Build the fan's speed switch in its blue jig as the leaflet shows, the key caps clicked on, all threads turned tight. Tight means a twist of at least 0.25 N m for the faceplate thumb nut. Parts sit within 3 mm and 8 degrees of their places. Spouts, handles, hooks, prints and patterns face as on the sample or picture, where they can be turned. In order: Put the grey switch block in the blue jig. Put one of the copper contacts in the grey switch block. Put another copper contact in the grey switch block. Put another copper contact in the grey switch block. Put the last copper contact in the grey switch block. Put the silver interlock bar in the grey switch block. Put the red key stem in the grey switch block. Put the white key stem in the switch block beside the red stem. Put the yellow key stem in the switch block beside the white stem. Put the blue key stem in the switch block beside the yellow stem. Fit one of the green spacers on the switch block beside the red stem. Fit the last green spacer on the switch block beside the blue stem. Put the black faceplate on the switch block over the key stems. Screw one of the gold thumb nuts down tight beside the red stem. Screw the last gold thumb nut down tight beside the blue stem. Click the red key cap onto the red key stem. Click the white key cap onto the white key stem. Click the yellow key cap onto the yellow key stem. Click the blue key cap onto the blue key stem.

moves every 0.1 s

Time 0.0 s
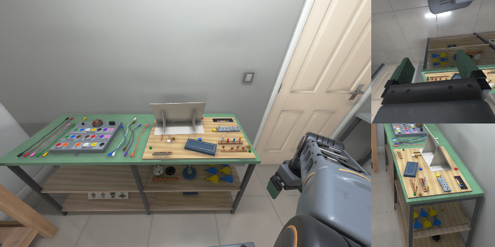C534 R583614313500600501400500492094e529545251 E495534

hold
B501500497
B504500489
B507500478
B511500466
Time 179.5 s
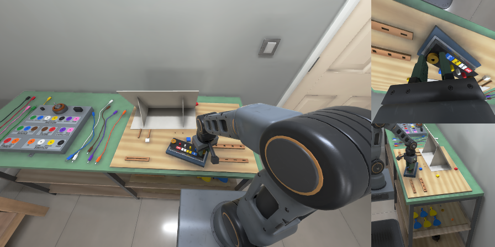C550 R519645329499600500415500448028e539539269 E502550

R500500500500439500500
R500500500500439500500
R500500500500439501500
R500500500500438501500
R500500500500438500500
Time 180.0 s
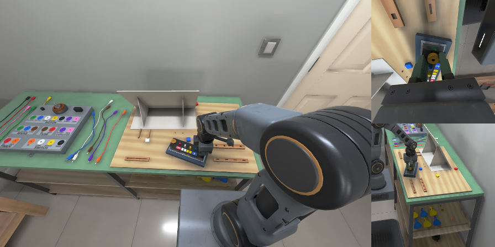C550 R519645329499600500510500400028e539539269 E502550

R500500500500439500500
R500499500500439500500
R500499500500439501500
R500501500500439501500
R501505500500439500500
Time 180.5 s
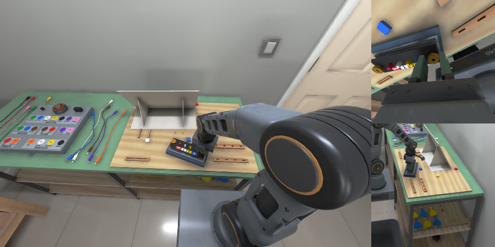C550 R519646329499600500594501465028e539539269 E502550

R501508500501443500472
R500506500500463501500
R500502500500486500500
hold
hold
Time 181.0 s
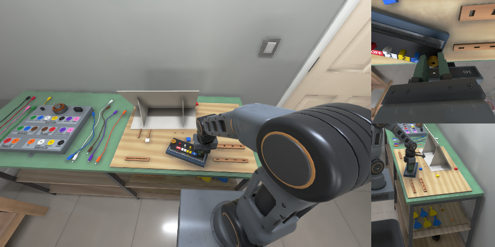C550 R520648329500600500600500508023e538539271 E502550

hold
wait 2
R500500500500525500500
R500500500500549500500
R500500500500560500500
R500500500500561500500
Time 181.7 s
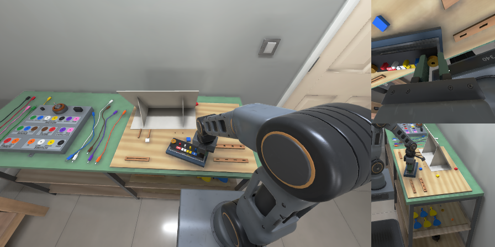C550 R520648329499600500589501454022e538539271 E502550

R500500500500562500500
R500500500500562499500
R499500500500561499500
R499500500500561500500
R500500500500561500500
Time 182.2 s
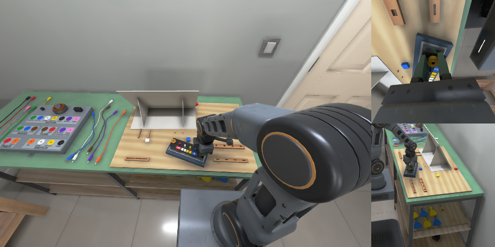C550 R519648329499600501497501400022e538539271 E502550

R500500500499561500500
R500500500499562500500
R500500500499562500500
R500500500500561499500
R500500500500561499500
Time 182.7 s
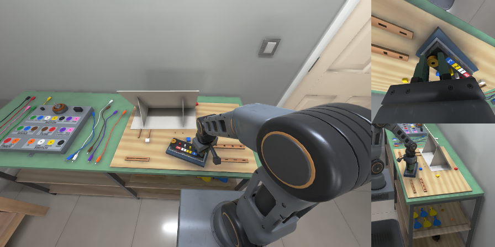C550 R520648329499600501409500459022e538539271 E502550

R500500500500561500500
R500500500499562500500
R500500500499562500500
R500500500500562500500
R500501500500561499500
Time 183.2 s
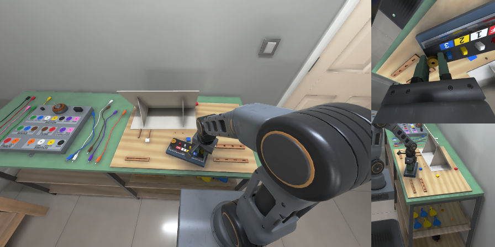C550 R519648329499600500423499564022e538539271 E502550

R500500500500561500500
R500500500499561500500
R500500500499561500500
R500501500500561500500
R500501500500562499500
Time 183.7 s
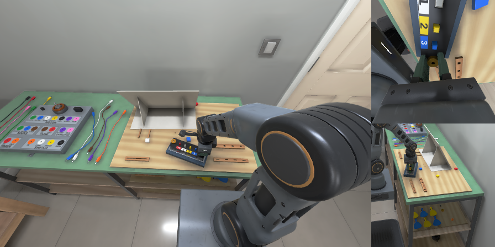C550 R519648329499600500523500597022e538539271 E502550

R500501500500561500500
R500500500499557500510
R500500500499537500506
R500500500500515500500
hold
